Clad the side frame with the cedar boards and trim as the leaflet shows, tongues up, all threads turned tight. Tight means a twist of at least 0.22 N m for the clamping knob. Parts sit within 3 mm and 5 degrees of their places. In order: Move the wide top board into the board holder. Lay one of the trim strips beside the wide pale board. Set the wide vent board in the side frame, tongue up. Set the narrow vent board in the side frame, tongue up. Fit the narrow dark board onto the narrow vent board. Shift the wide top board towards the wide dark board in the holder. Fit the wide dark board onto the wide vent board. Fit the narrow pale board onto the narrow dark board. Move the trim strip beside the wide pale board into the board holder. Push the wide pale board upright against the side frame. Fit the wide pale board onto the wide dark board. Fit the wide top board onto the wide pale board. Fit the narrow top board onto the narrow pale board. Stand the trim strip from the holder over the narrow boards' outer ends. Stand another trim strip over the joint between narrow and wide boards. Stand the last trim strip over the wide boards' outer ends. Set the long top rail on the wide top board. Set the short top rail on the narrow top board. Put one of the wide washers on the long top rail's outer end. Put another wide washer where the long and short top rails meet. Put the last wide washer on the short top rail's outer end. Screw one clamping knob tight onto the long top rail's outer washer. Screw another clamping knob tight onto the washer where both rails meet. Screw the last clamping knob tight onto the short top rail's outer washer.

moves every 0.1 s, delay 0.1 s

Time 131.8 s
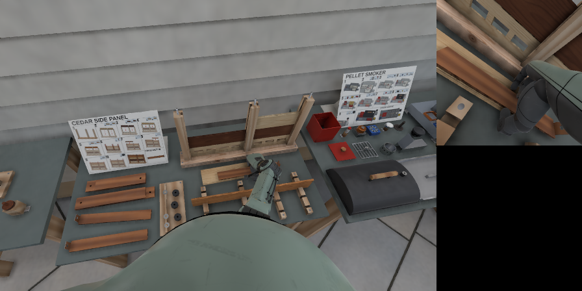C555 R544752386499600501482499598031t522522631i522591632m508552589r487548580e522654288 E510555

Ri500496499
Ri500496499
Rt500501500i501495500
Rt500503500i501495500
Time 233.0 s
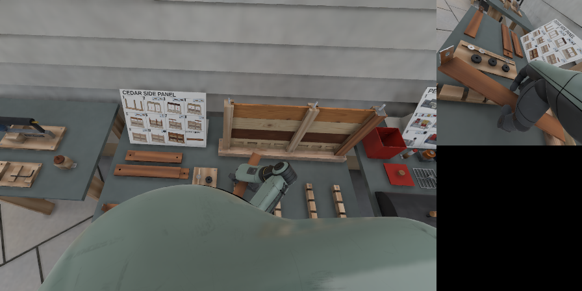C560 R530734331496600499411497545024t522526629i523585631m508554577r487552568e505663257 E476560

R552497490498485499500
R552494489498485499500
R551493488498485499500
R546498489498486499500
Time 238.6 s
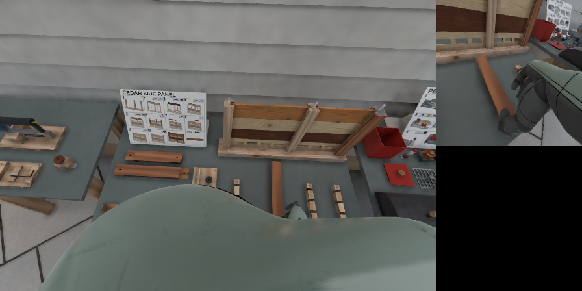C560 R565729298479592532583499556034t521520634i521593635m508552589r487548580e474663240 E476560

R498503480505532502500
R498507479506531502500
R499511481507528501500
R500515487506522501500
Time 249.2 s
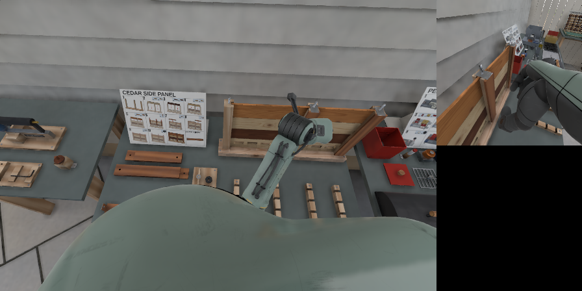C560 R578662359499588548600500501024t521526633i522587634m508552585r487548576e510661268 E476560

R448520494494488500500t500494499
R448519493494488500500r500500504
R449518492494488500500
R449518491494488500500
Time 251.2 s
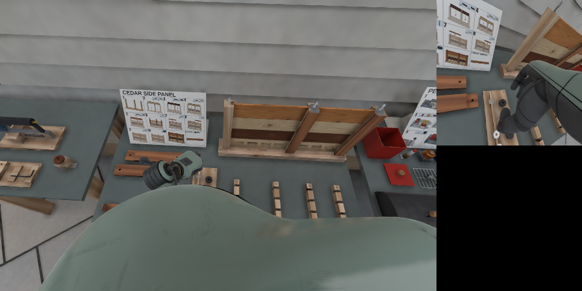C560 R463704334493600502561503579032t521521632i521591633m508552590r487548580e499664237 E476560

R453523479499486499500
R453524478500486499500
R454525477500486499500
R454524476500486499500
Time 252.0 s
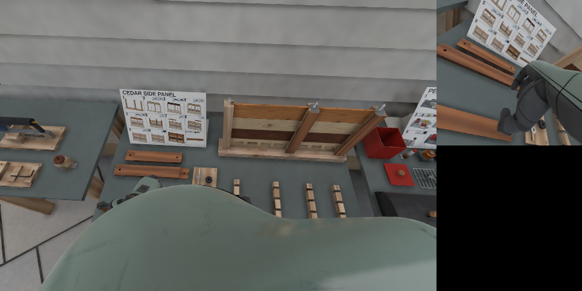C560 R423723314499600502524499597032t521521632i521591633m508552590r487548580e496665243 E476560

R457528479500488499500
R463535483500489500500
R476535488499493500500
R490529494499497501500
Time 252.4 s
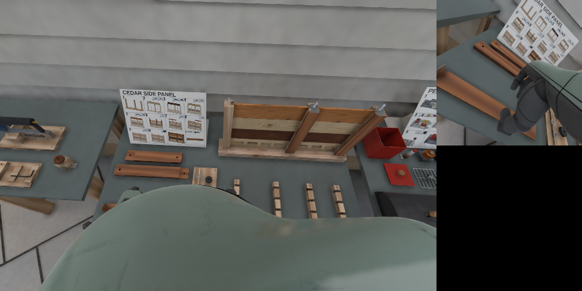C560 R408737307502600502509498600032t521521632i521591633m508552590r487548580e488665246 E476560

R497518499
R500507500
hold
R500500500500500500500
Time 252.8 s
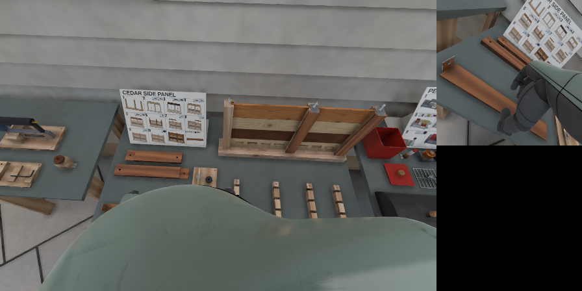C560 R407742306500600502508498600032t521521632i521591633m508552590r487548580e487665247 E476560

R500501500
R500509500
R500519501
R500523502
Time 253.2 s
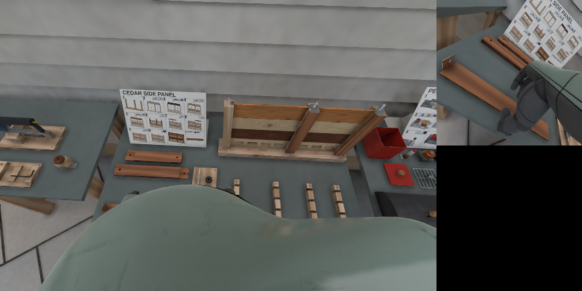C560 R407746307501600502508498600032t521521632i521591633m508552590r487548580e486665247 E476560

R500522501
R500514500
R500505500
hold
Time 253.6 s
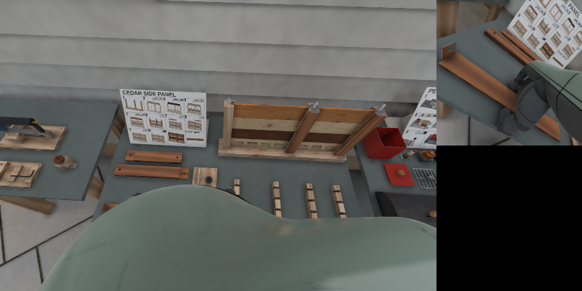C560 R407752307501600502508498600032t521521632i521591633m508552590r487548580e484664248 E476560

hold
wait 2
Rt501503497i500498497
R501500500500500501500t501505497i501495497
hold
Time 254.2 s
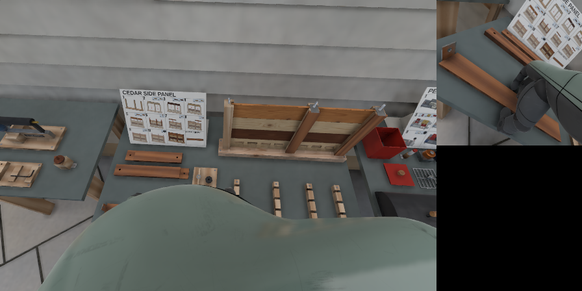C560 R407752307500600502508498600030t522522630i522590632m508552590r487548580e484664248 E476560

R500500500500500500500t500503499i500496499
Ri500495500
hold
Ri500499500
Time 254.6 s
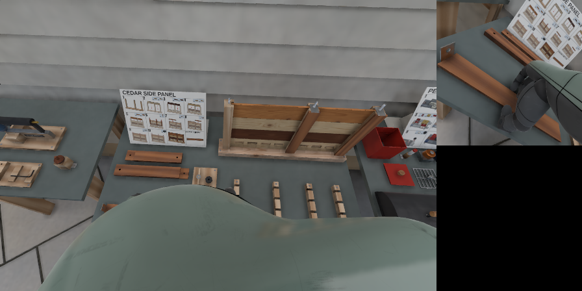C560 R407752307500600502508498600024t522526629i522585631m508552590r487548580e484664248 E476560

Rt501505499i501497499m500500498r500500499
Rt501508498i501494497m500499496r500500496
R500501500500500499500t501509498i502492497
Ri501491497m500500496r500500496
Rt500510498i501490497m500500496r500500497
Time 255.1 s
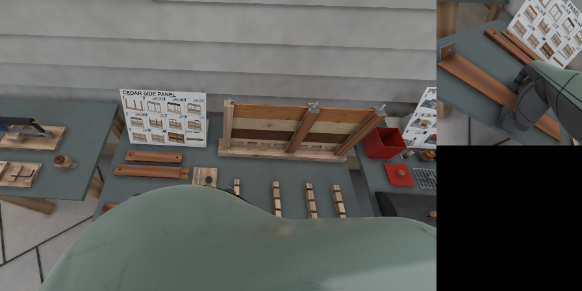C560 R407752307500600502508498600023t522526629i523585631m508552586r487548576e484664248 E476560

Rm500500496r500500497
R500499500t501510497m500500496r500501497
R500495500
R500488500m500500496r500501497
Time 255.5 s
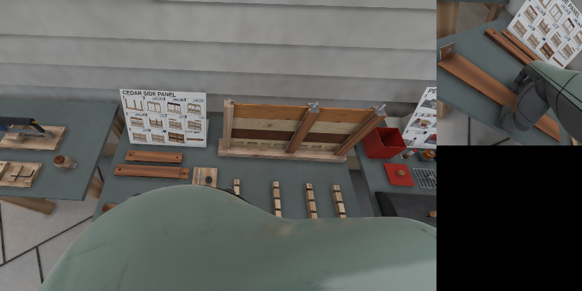C560 R407752307501600502508498600023t522526629i522585631m508552581r487549572e484664248 E476560

R500477500
R503469503500499500500m500501497r500501497
R511465509499496500500
R519471516499493500500
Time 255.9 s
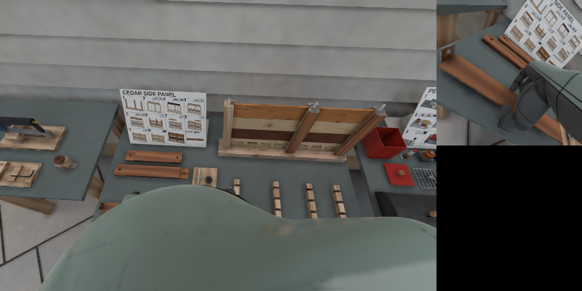C560 R407743307501600502507498600023t522526629i522585631m508552577r487550569e487665247 E476560

R528485524499489500500t500510497m500501499r500501499
R533497529499487500500
R533502529499487500500
R532504527499487500500
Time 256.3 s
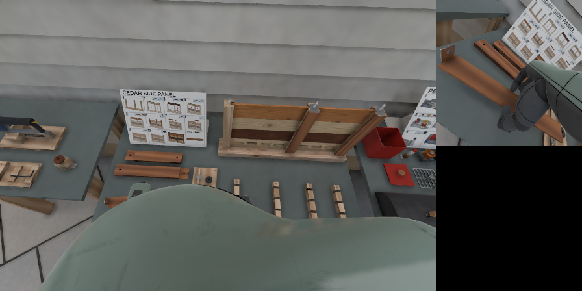C560 R420735318500600499490501599024t522526629i522585631m508554576r487551568e499665241 E476560

R531504526499488500500
R531503525500488500500
R531501524500488500500
R532501521500489500500
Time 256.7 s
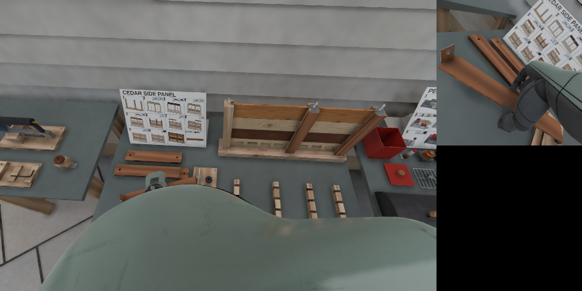C560 R432737328500600497473503596024t522526629i522585631m508554576r487551567e500664237 E476560

R533501517500489500500
R535501515500488499500
R537500512500488499500
R539499508500489499500
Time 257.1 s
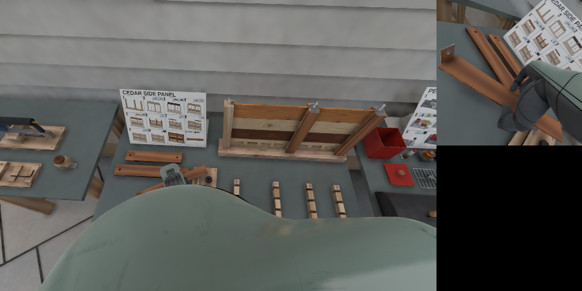C560 R447737336501600496456504590024t522526629i522585631m508554576r487551567e498664235 E476560

R541499505500488499500
R543500502500488499500
R545499499501488499500
R546499496501488500500
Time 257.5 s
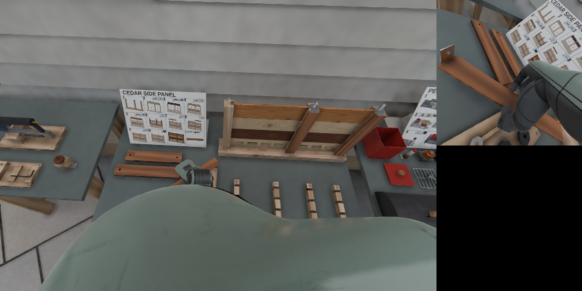C560 R468737339501600497439504579024t522526629i522585631m508554576r487551567e494664235 E476560

R547498494500489500500
R548497493500489499500
R550497493500488499500
R551497492500487499500
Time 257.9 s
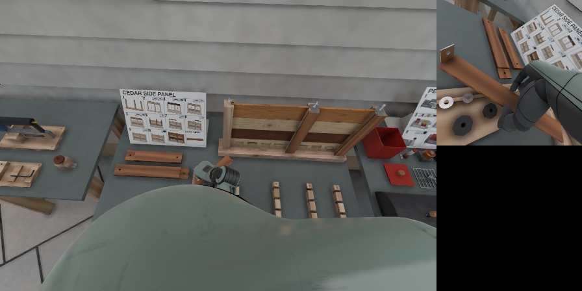C560 R486736336501600498428502570024t522526629i522585631m508554576r487551567e492665237 E476560

R553497491499487499500
R555497491499487499500
R555498492499487499500
R555499492499487499500
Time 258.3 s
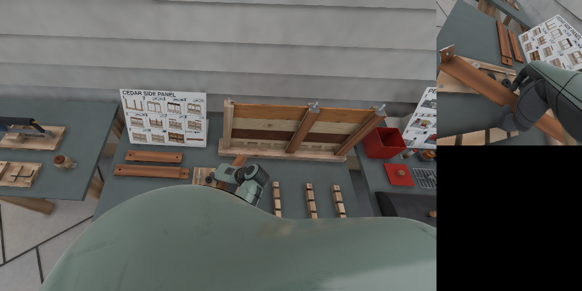C560 R509734332500600500416500554024t522526629i522585631m508554576r487551567e495665246 E476560

R555500493499487499500
R555499493499487499500
R555497493498486500500
R555495492498486500500
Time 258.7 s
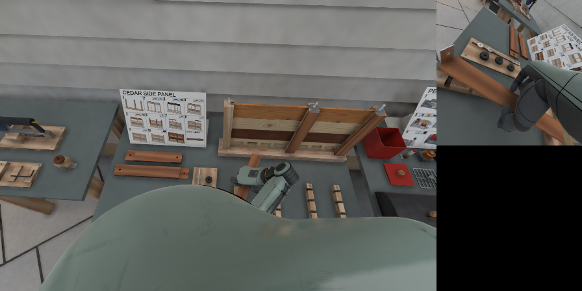C560 R533734329499600502407499537024t522526629i522585631m508554576r487551567e507663258 E476560

R555493491499486499500
R553494491499486499500
R546501492498488499500
R538510493498491499500
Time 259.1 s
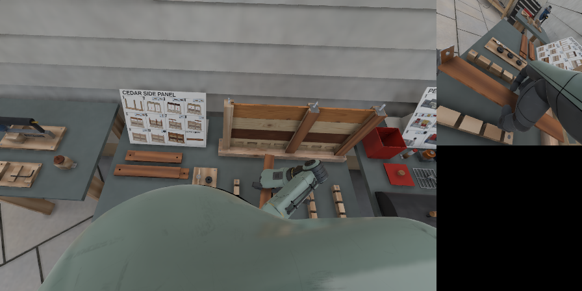C560 R556732325498600502401498517024t522526629i522585631m508554576r487551567e524657270 E476560

R525518495499493499500
R512522498
R503518500499499499500
R500507500
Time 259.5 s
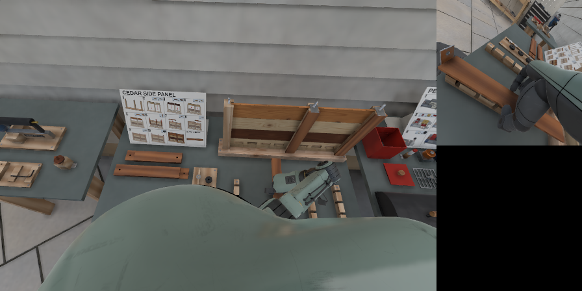C560 R568740322498600501400498507024t522526629i522585631m508554576r487551567e538648278 E476560

R500501500
hold
hold
R499502501499500500500
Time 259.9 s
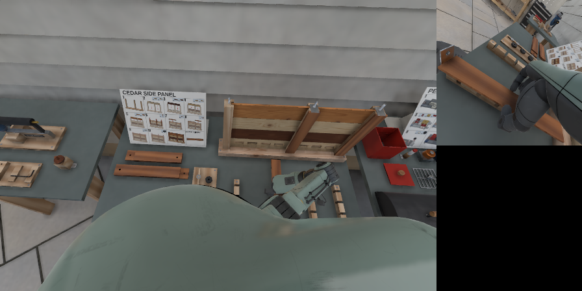C560 R568741323498600500400498507024t522526629i522585631m508554576r487551567e538648278 E476560

R499505501497500500500
R499507501496500499500
R499507501497500499500
R500504500498500500500
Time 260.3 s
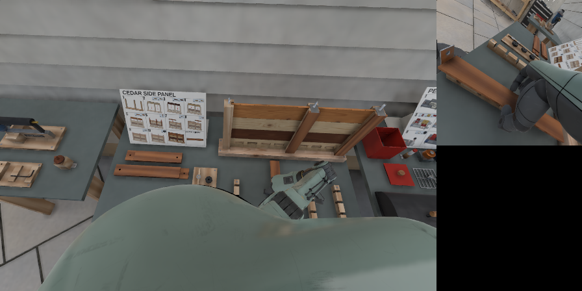C560 R568744323499600496400499507024t522526629i522585631m508554576r487551567e541646281 E476560

R500501500
hold
hold
hold
Rt500505499i501495499
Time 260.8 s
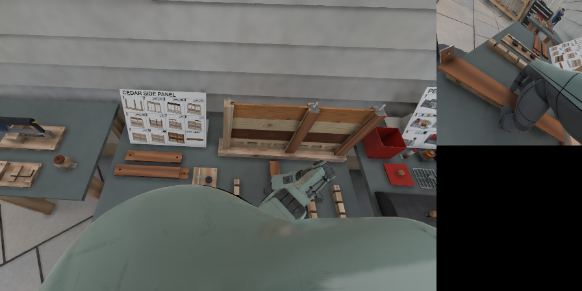C560 R568744323499600495400499507024t522526629i522585631m508554576r487551567e542645282 E476560

R500500499t500499500i500500501
Ri500501500
R500500500t500499500
Rt500498500i500502500
Rt500497500i500504500m500499504r500499503
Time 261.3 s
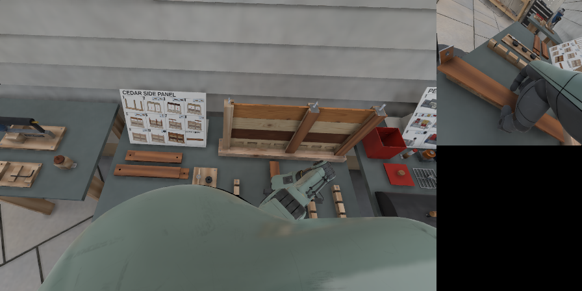C560 R568744323499600495400499507026t522525629i522586631m508554576r487551567e541645282 E476560

Rt497494505i498507504m500500507r500497507
Rt498496504m500500507r500497508
R500498500i499503503m500500507r500499507
R500487500m500499506r500500505
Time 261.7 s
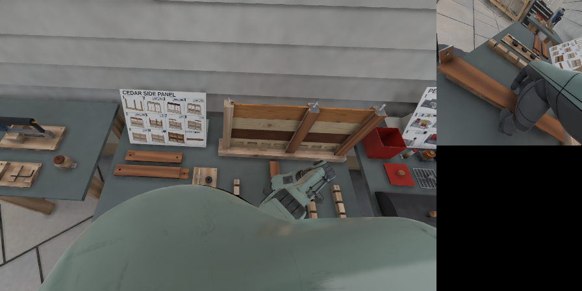C560 R568744323499600495400499507034t520520633i521593635m508553583r487548575e541645282 E476560

R500476500500501500500m500499505
R500470498499505500500t501500500r500500502
R500470497498512500500
R500482495497521501500m500500501
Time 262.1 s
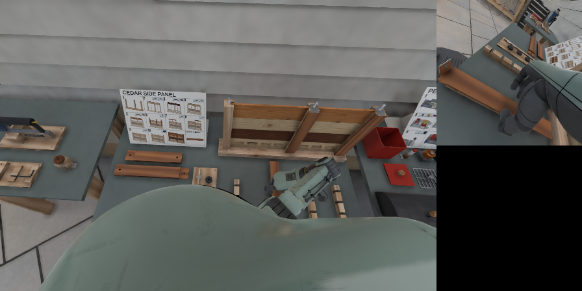C560 R568732322499600494401500516034t521520633i521593635m508552589r487548579e535651276 E476560

R500497494496528502500
R501504492496532502500
R500504490496532502500
R499501488497532503500
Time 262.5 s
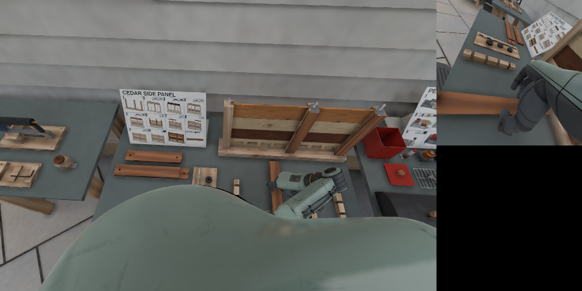C560 R568732319492599490418500558034t521520633i521593635m508552590r487548579e529656267 E476560

R499498487497532503500
R499497487497532503500
R498497487498532503500
R498498487499532504500
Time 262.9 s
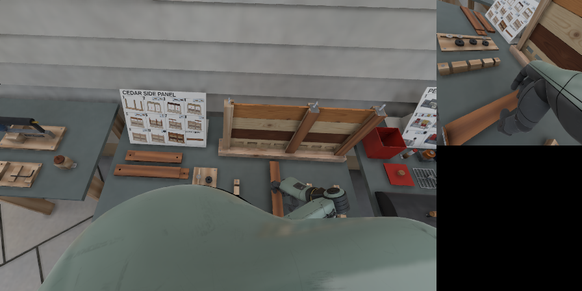C560 R567730313482598492456499590034t521520633i521593635m508552590r487548579e519661256 E476560

R499500487499531504500
R499501487499531504500
R499501487499532504500
R499501487500532504500
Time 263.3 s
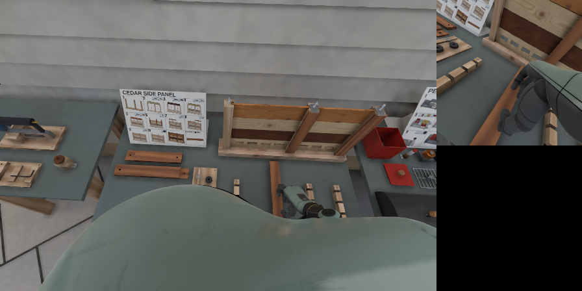C560 R566730308474596502504499600034t521520633i521593635m508552590r487548579e505664248 E476560

R498500487501531504500
R498499486501531504500
R497499486501532504500
R497500487502532503500
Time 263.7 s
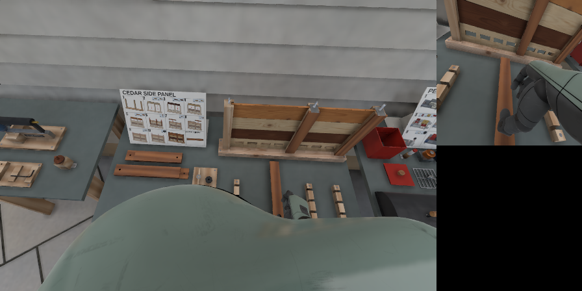C560 R566730303472594517550499586034t521520633i521593635m508552590r487548579e488665243 E476560

R497501487502531502500
R496501486502531502500
R496501485503532503500
R497501483504532502500
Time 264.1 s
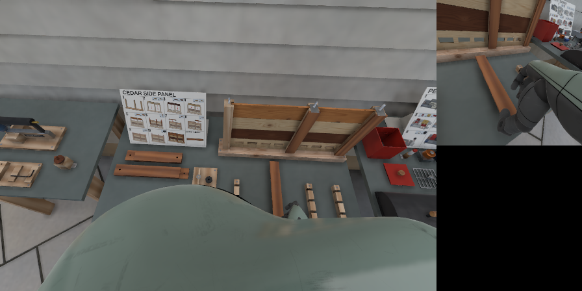C560 R565729297480592533585500553034t521520633i521593635m508552590r487548579e471662239 E476560

R498502480505531502500
R499505479507531502500
R500510480507530501500
R500514486506523501500
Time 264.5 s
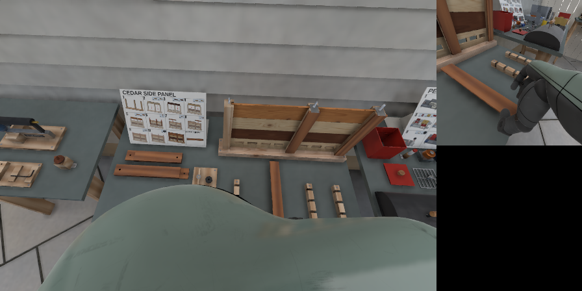C560 R565730290494588547599500514034t521520633i521593635m508552590r487548579e460659237 E476560

R501515493505516500500
R501510497503509500500
hold
hold
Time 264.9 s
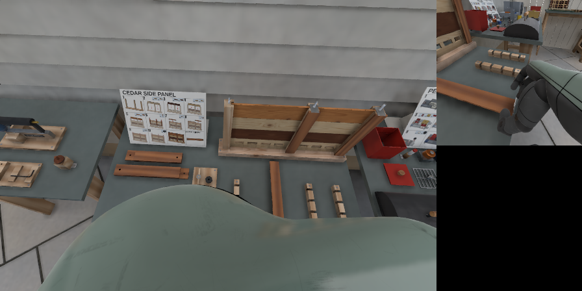C560 R565735287504584554600500493034t521520633i521593635m508552590r487548579e456657234 E476560

hold
R500512500
R501523500
R501526501
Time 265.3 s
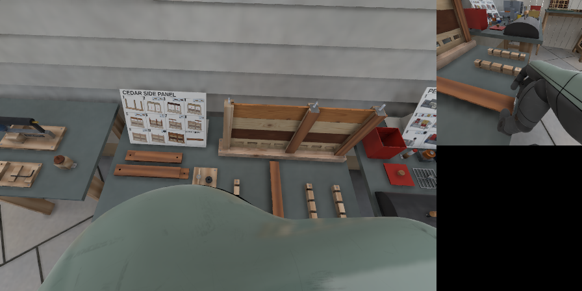C560 R566739287504585553600500493034t521520633i521593635m508552590r487548579e457657234 E476560

R500523500
R500514500
hold
hold
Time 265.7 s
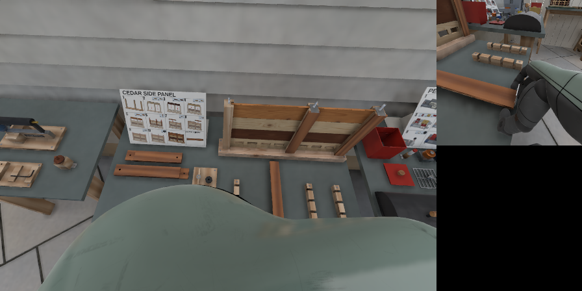C560 R566746287504584553600500493034t521520633i521593635m508552590r487548579e461659235 E476560

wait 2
R500501500t501502497i501498497
Rt501505495i501495495
Rt501505496
Ri500496498
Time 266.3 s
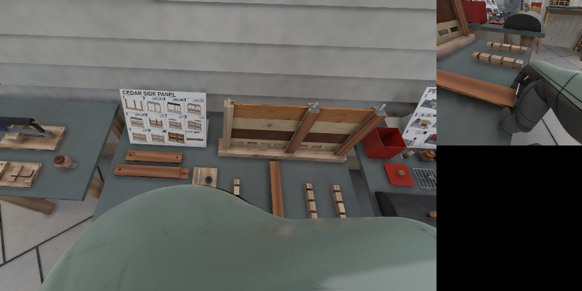C560 R566747287504585553600500493028t522523630i522589631m508552590r487548579e461659235 E476560

Rt500502500i500496500
R500499500501500500500t499498503i500499500
R500499500500500500500t499500502i500498499m500500498r500500498
Rt500503501i500497499m500500496r500500496
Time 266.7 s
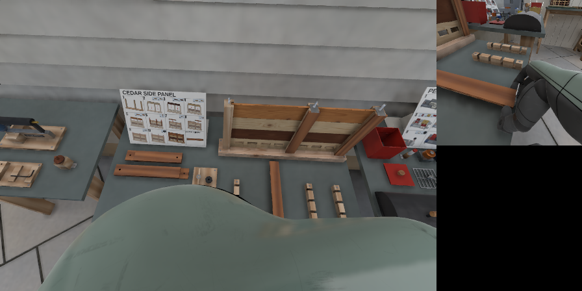C560 R566746287504584554600500493026t522524630i522587631m508552590r487548579e461659235 E476560

Rt501504499
Rt501504497i500497499m500500496r500500496
Rm500500496r500500497
Rt501505497i501495499m500500496r500500497
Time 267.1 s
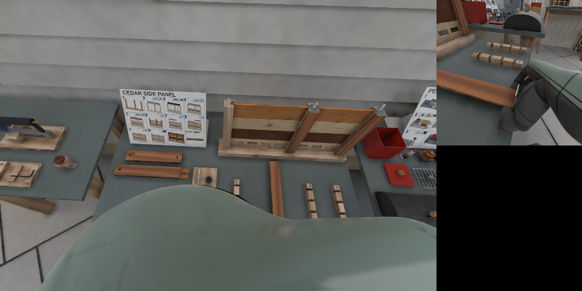C560 R566746287504585553600500493025t522525630i522586630m508552585r487549575e461659235 E476560

R500499500m500500496r500501497
R500489501m500500496r500501497
R500479502m500500496r500501497
R500472504
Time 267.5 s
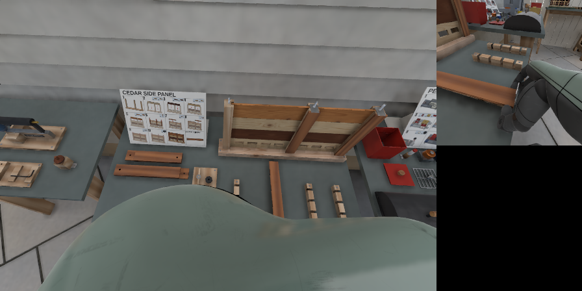C560 R566744287504585553600500493024t522526629i522586630m508552580r487549571e460659235 E476560

R500469506m500501498r500501498
R500465508
R501461510
R501457513i501494499m500501499r500501499
